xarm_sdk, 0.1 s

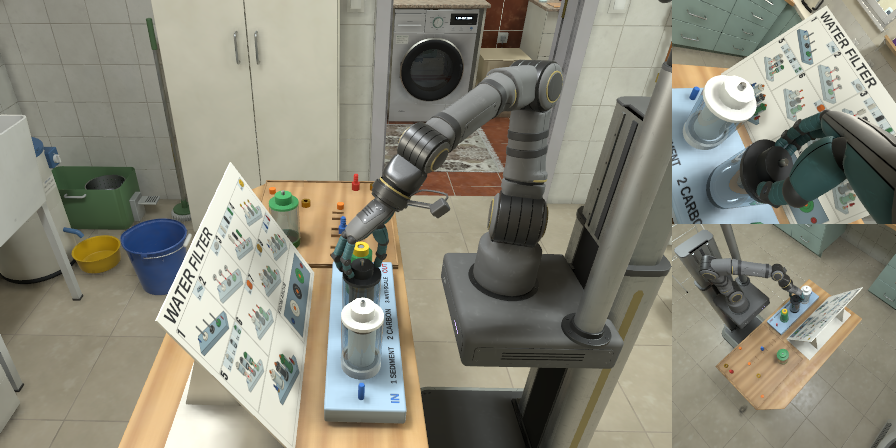R 379 212 165, -2 -1 -100, 92 40 -2, 40, tips 13 13 104, 20 66 105, 6 66 105. Base. Camera 408 883 684, 2 -84 -55, -100 -2 0
arm.set_servo_cartesian([379.0, 212.1, 165.0, -178.9, -0.1, 113.7])
arm.set_gripper_position(422)
arm.move_thumb(12.5, 13.0, 104.3)
arm.move_index(19.8, 65.6, 105.4)
arm.move_middle(5.6, 65.6, 105.2)
base.move(0.0, 0.0, 0.0)

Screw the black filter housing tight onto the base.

arm.set_servo_cartesian([380.9, 212.9, 166.4, -179.7, 0.2, 149.7])
arm.set_gripper_position(425)
arm.move_thumb(12.8, 13.2, 104.3)
arm.move_index(19.8, 65.5, 105.4)
arm.move_middle(5.6, 65.8, 105.2)
base.move(0.0, -0.1, 0.0)
